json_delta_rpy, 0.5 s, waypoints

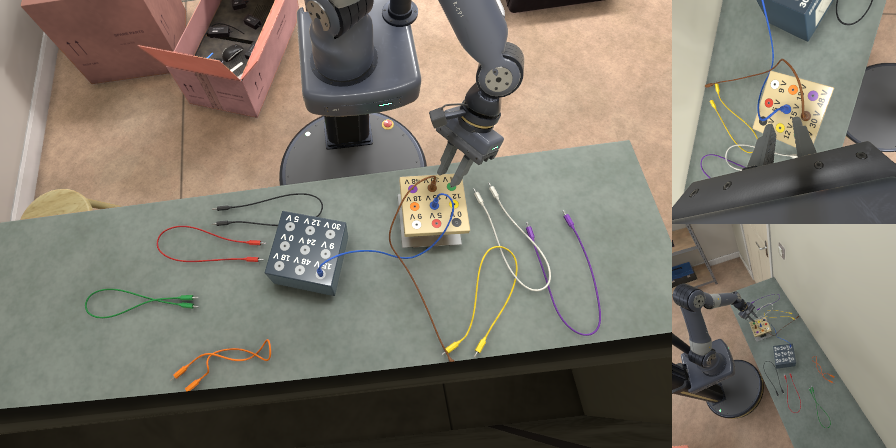R 426 180 183, 35 -28 -90, -84 -52 -16, 26. Base. Camera 811 -22 968, -36 -4 -93, 9 99 -8

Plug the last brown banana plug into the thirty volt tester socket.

{"arm": {"position": {"x": 110.8, "y": -16.3, "z": 11.7}, "rotation": {"roll": 24.1, "pitch": 1.2, "yaw": -17.8}}, "base": {"forward": 0.0, "left": 0.1, "turn_left": 0.0}}
